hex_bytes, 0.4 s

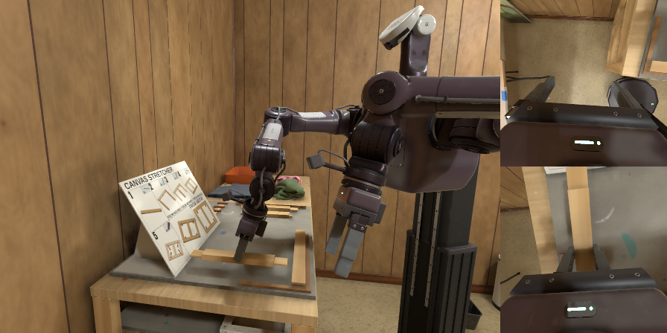R -30 373 735, -30 95 7, 20 0 98, 35. L 148 232 445, -32 94 -14, 16 19 97, 110. Base. Camera 444, 0 17 99, 100 0 0

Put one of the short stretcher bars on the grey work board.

76F6C5915800800800C44802802800800800800000800800800
